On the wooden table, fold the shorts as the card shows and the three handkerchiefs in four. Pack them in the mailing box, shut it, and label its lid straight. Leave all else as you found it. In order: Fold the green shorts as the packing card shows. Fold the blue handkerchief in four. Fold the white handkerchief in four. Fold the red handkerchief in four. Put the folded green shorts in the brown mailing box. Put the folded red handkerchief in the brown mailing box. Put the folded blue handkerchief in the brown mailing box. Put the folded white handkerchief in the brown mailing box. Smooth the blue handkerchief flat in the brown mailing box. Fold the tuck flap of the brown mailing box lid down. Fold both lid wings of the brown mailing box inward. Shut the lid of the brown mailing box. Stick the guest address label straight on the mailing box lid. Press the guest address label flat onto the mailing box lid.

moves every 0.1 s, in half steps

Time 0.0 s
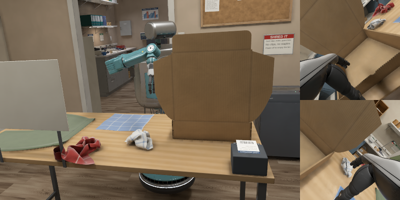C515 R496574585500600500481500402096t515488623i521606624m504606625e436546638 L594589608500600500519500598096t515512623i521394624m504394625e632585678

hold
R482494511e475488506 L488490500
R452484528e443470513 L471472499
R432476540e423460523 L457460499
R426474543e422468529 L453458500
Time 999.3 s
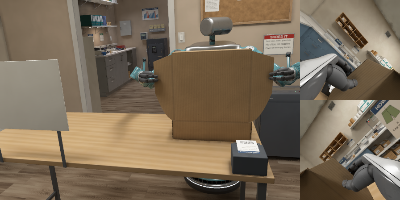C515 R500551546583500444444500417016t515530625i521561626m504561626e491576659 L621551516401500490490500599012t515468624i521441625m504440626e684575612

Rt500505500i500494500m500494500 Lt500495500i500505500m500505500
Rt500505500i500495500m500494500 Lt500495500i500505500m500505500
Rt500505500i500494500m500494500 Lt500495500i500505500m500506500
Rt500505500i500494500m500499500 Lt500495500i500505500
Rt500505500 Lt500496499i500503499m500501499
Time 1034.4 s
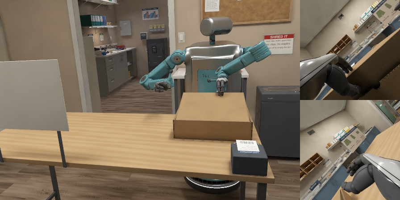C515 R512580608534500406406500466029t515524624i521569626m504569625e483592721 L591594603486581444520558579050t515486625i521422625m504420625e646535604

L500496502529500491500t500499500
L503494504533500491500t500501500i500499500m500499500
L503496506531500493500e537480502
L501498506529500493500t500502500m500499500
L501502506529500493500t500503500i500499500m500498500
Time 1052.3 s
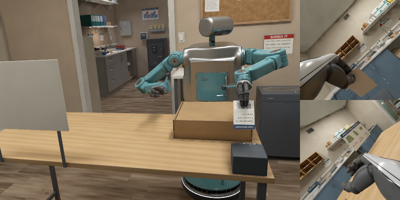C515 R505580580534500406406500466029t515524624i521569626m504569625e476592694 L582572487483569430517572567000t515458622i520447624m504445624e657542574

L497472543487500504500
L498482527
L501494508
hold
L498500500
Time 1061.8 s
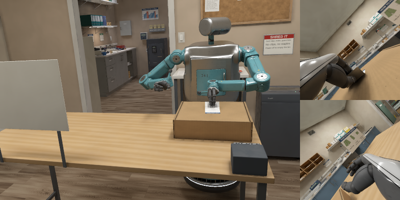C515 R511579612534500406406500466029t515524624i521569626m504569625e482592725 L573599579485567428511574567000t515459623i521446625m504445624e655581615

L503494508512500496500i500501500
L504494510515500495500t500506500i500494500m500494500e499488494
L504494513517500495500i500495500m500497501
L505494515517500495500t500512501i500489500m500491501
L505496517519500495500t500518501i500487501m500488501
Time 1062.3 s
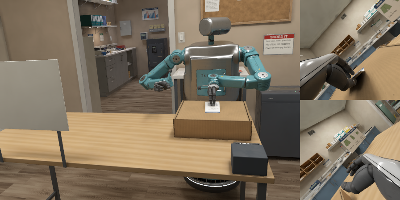C515 R511580612534500406406500466029t515524624i521569626m504569625e482592725 L574598582488577437514564575010t515465623i521440625m504440625e655579614

L505498517521500494500t500519500m500490500
L503500518521500494500t500516499m500494500
L502500512t500510499
L501500506504500499500t500506500
hold
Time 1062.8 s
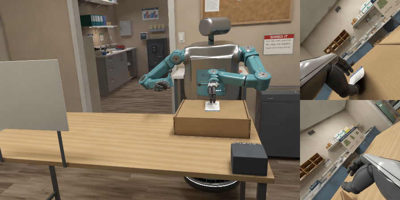C515 R511580612534500406406500466029t515524624i521569626m504569625e482592725 L575598586490585448516553583038t515483623i521430626m504430625e654579614

L500502500t500502501
Lt500500501
Lt500499502
L500502500504502499500t500498501i500501500m500499500
L500498500510506498500t500493500i500503499m500501500
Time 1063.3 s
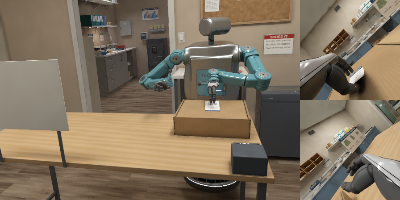C515 R511580612534500406406500466029t515524624i521569626m504569625e482592725 L575598587490586450517551584036t515480624i521430626m504430625e654579614

L502496502514510498500m500500499
L503494504516510497500t500497500i500500499m500499500
L500496502521508494500t500503500i500494500m500496500e507484493
L500500498529504491500t500505500i500493501m500495501
L499504496533500491500t500506500i500493501m500494501
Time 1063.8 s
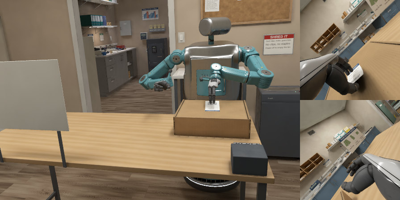C515 R511580612534500406406500466029t515524624i521569626m504569625e482592725 L575598587492595469524532592038t515480624i521426625m504426625e656576612

L500506498535500490500t500505500i500495500
L500506498537500490500t500505500i500496500m500496500
L500504498537500490500t500505500i500496500m500496500
L500504498535500492500i500496500
L498504498533500493500t500505500i500495500m500495500
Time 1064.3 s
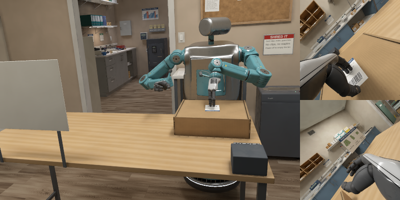C515 R511580612534500406406500466029t515524624i521569626m504569625e482592725 L575600588500600502526498597051t515486624i521420625m504420626e652574612

L500504498529500491500e485482494
L500504498523500494500t500504500i500497500m500496500
L500502498515500495500i500498500e495484495
hold
hold
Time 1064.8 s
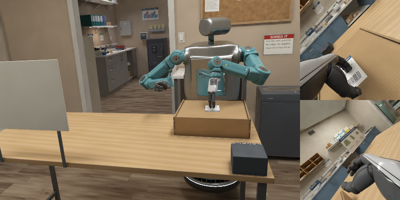C515 R511580612534500406406500466029t515524624i521569626m504569625e482592725 L575600588505599517525483595059t515491624i521416625m504416625e650570611

hold
L500506500i500499500m500499500
L500508500e506492497
L500508500e507486495
L500506500e508488497
Li500498500e504496499
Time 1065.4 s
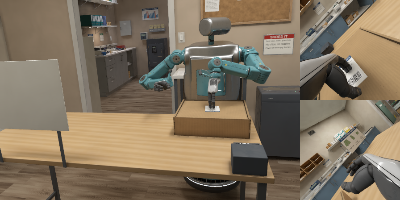C515 R511579612534500406406500466029t515524624i521569626m504569625e482592725 L575601588505599516525483595059t515491624i521416625m504416625e651568610

L500506500502500500500m501498500
hold
hold
L502502498496500501500t500499500i500500501m500501500
L505496495492500501500t500495500i500503500
L507490493490500504500t501490500i500506500m499503500
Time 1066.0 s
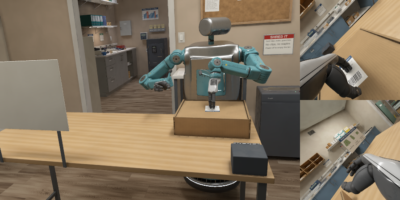C515 R511580612534500406406500466029t515524624i521569626m504569625e482592725 L576601588504599514526486596059t515491624i521416626m505416625e652568610

L507488493488500504500
L510492496481498505500t501488499i500508499m500505499
L512500502475494506500t500499500i500503500m500504500
L515504506473492507500t499496500i500507500m500509500
L515504506473494507500t499492501i500511501m500511501
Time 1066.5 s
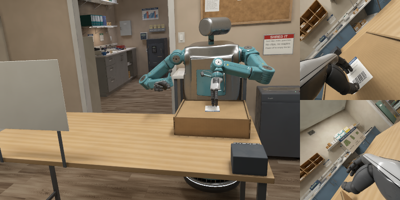C515 R511579612534500406406500466029t515524624i521569626m504569625e482592725 L579599587499600495522506597040t516479624i521426625m504422625e657569610

L509504505482496503500i500511500m500511500
L502504502t500490500i500512500m500512500
L500502500t500495500i500506500m500511500
Lt500496500i500505500m500505500
Li500501500m500502500
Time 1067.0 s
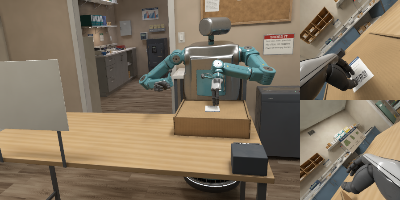C515 R511580612534500406406500466029t515524624i521569626m504569625e482592725 L580600587497599487521514597014t515468625i521440626m504439625e658570610

Lt500495499i500505499m500501500
Lt500497500i500501500m500503500
L500504498504500499500t500496498i500503499m500502499
L500510498512500498500t500499500i500499500m500502500
L500514498512500498500
